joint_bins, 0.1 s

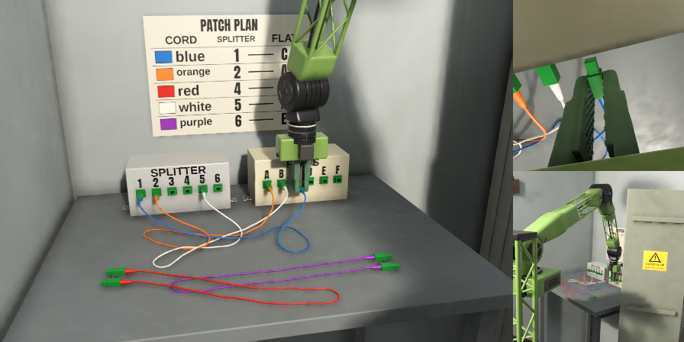R joints 14 61 95 0 24 18, 892 -204 49, 0 0 -100, -52 -85 0, 11. Torso joints 874. Base. Camera 212 545 444, 71 -63 -32, -67 -74 -1

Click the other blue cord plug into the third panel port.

128 128 127 128 129 129 0 128 128 128 128
